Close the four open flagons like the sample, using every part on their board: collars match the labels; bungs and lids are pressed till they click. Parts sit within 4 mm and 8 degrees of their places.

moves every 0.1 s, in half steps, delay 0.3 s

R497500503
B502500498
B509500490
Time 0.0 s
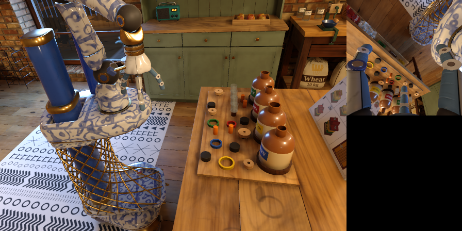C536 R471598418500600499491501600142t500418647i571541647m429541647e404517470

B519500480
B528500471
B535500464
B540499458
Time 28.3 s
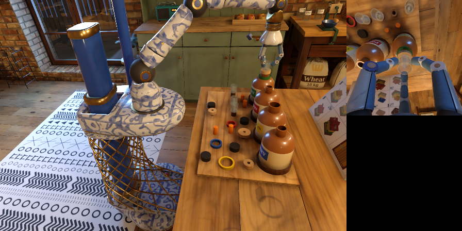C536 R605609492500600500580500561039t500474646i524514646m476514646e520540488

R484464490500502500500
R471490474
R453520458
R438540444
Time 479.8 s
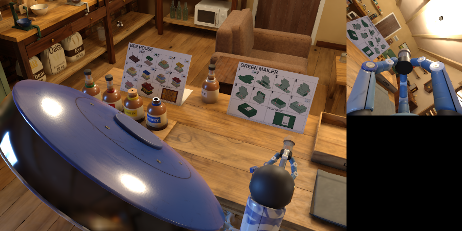C537 R594697453543474586572452450033t500476646i519513645m476511646e551638370

B501506500
B501507500
B501508501
Rt499516493m521490490 B501509500
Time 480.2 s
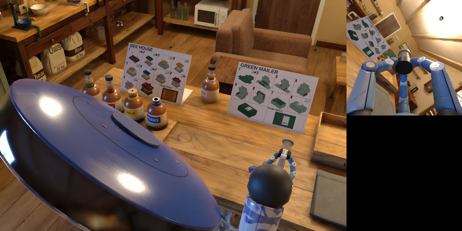C537 R593697454543474586572452450033t500476646i519513645m476511646e549638371

Rt499516493i483488490 B501510500
B501510500
B501511500
B502511500
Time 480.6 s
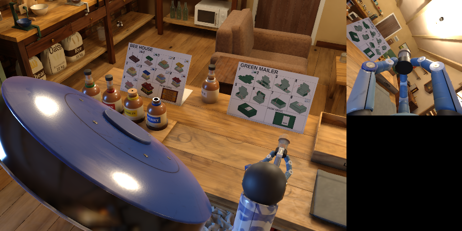C537 R590697456543474586572452449033t500476646i519512645m477511646e546638373

B502510500
B501509500
B501508500
B501507500
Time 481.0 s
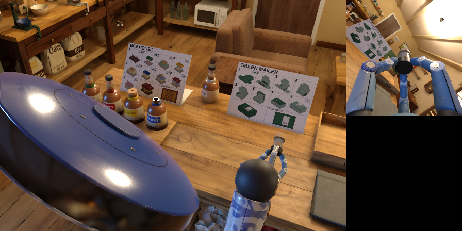C537 R586697459543474586572452450033t500476646i520512645m477512646e543638376

B501506500
B500505500
hold
hold
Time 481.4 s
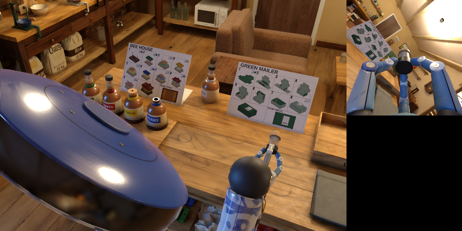C537 R583697461543474586572452450033t500476646i520512645m477512646e540638377

B501501500
B501503500
Rt499516493i482489491 B500504500
B500505500
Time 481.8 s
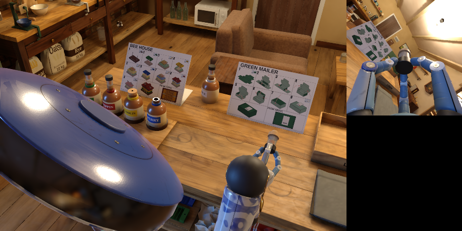C537 R582697461543474586572452450033t500476646i520512645m477512646e539638378

B501506500
B501507500
B501509500
B501511501
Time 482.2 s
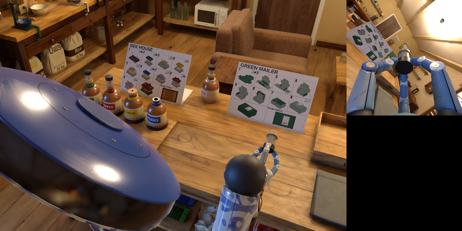C537 R581697462543474586572452450033t500476646i520512645m477512646e538638379

B501512502
B501512501
B501512501
B501511500
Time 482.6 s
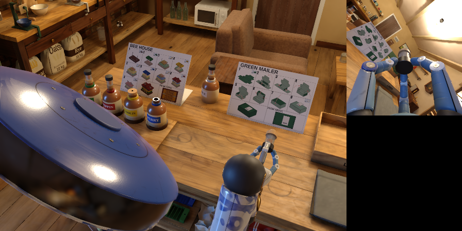C537 R578696462543474586572452449033t500476646i520512645m477512646e534638381

B502510500
B502508499
B501507499
B501506499
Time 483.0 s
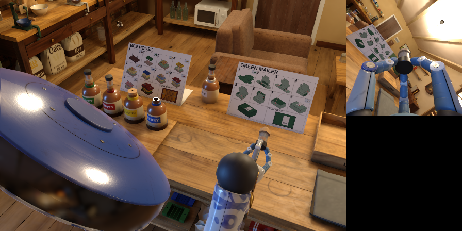C537 R573696466543474586572452450033t500476646i520512645m477512646e530639385

B501505500
B501504500
hold
hold
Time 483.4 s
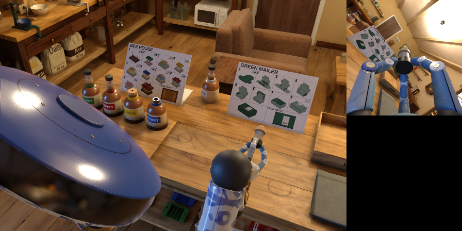C537 R571696468543474586572452450033t500476646i520512645m477512646e527639387

B500501500
B500502500
B500504500
B500505500
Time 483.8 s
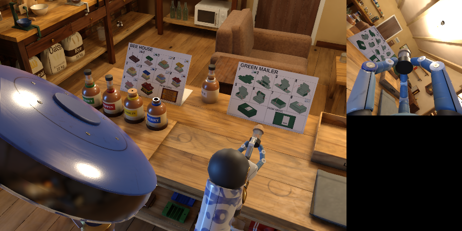C537 R570696468543474586572452450033t500476646i520512645m477512646e527639387

B501506500
B501508500
B501509500
B501510500
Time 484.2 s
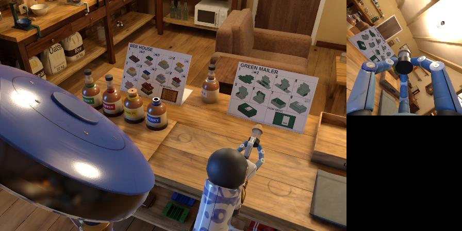C537 R569696469543474586572452450033t500476646i520512645m477512646e525639388

B502510500
B502510500
B501510500
B501510500
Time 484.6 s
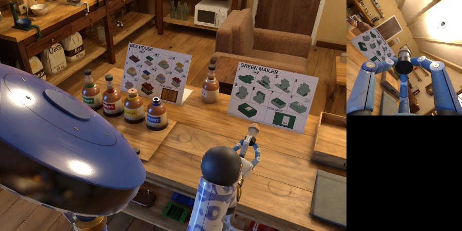C537 R566696471543474586572452450033t500476646i520512645m477512646e522639391

Rt499515494i481490491m521488490 B501510500
B501509500
B501508500
B501507501
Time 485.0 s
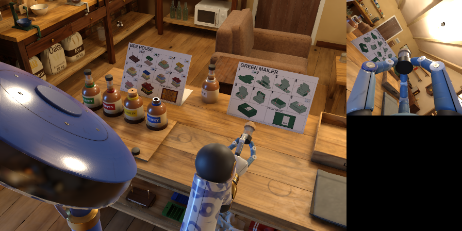C537 R562696474543474586572452450033t500476646i520512645m477512646e518639393

B501506500
B500504500
hold
B500501500
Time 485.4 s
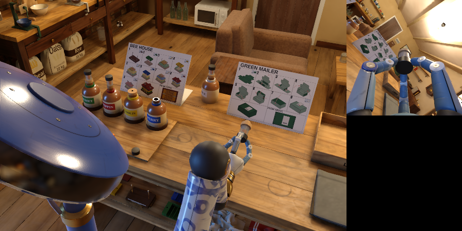C537 R559696476543474586572452450033t500476646i520513645m477512646e516639395

B501502500
B501503500
B500504500
B500505500
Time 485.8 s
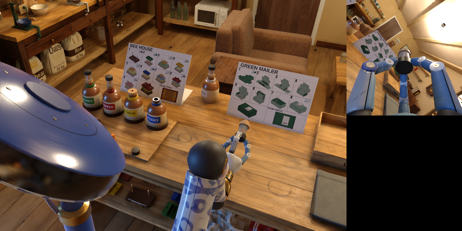C537 R558696476543474586572452450033t500476646i520513645m477512646e515639395

B501507500
B501508500
B501509500
B501510500
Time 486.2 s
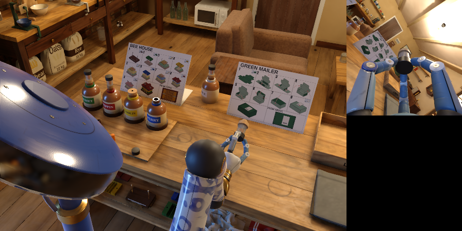C537 R557696477543474586572452450033t500476646i520513645m477512646e513639396

B502510500
B502510500
B501510500
B501510500
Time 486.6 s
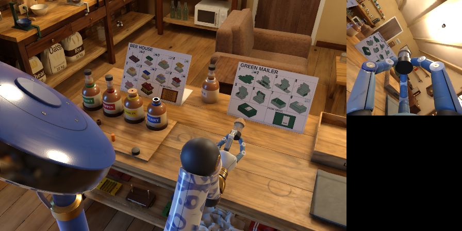C537 R553696479543474586572452450033t500476646i520513645m477512646e510639398

B501510500
B501509500
Rt499516494i482488491m521490490 B501508500
B501507500
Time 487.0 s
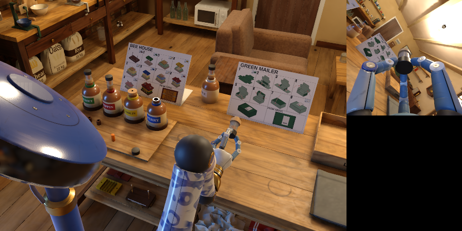C537 R549696482543474586572452450033t500476646i520513645m477512646e506639401

B501506500
B501504500
hold
B500501500
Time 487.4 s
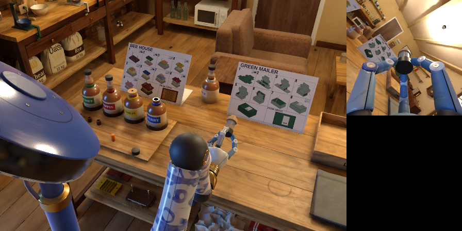C537 R547696484543474586572452450033t500476646i520512646m477512646e504639402

B500502500
B500503500
B500505499
B501507499
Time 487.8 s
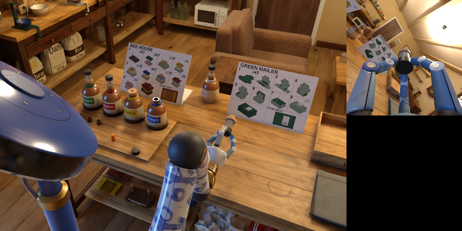C537 R546696484543474586572452450033t500477646i520512646m477513646e503639403

B501509498
Rt499515493i481489490m520488490 B501510498
B501510499
B501510500
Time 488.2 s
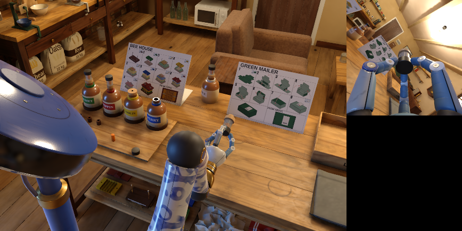C537 R545697486543474587572452450033t500477646i521512646m477513646e501639404

B501509501
B501509501
B501509501
B501509501
